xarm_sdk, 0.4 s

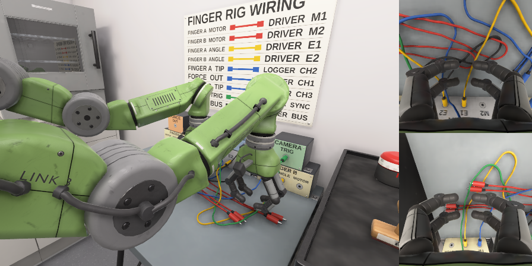R 477 -243 59, 0 0 -100, 1 100 0, 21, tips 19 -18 131, 18 18 131, -18 18 131, -18 -18 131. L 557 -2 38, 0 0 -100, 1 100 0, 21, tips 19 19 130, 18 -18 130, -18 -18 130, -18 18 130. Base. Camera 86 -402 370, 73 61 -32, 65 -76 1
right.set_servo_cartesian([477.4, -242.9, 59.0, 179.8, 0.0, 179.6])
right.set_gripper_position(139)
right.move_thumb(18.7, -18.5, 130.8)
right.move_index(18.4, 18.2, 130.8)
right.move_middle(-18.4, 18.2, 130.7)
right.move_ring(-18.4, -18.3, 130.6)
left.set_servo_cartesian([556.7, -2.3, 38.1, 179.9, 0.1, 179.5])
left.set_gripper_position(139)
left.move_thumb(18.6, 18.6, 130.4)
left.move_index(18.4, -18.1, 130.1)
left.move_middle(-18.4, -18.4, 130.3)
left.move_ring(-18.4, 18.1, 130.1)
base.move(0.0, 0.0, 0.0)

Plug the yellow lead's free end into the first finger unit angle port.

right.set_servo_cartesian([477.3, -242.8, 59.1, 179.8, 0.1, 179.6])
right.move_thumb(18.7, -18.7, 131.0)
right.move_index(18.4, 18.7, 130.8)
right.move_middle(-18.4, 18.0, 130.6)
right.move_ring(-18.4, -18.3, 130.8)
left.set_servo_cartesian([555.1, -3.2, 38.6, 179.8, -0.2, 179.5])
left.set_gripper_position(138)
left.move_thumb(18.6, 18.7, 130.2)
left.move_index(18.4, -18.0, 130.1)
left.move_middle(-18.4, -18.5, 130.7)
left.move_ring(-18.4, 18.5, 130.3)
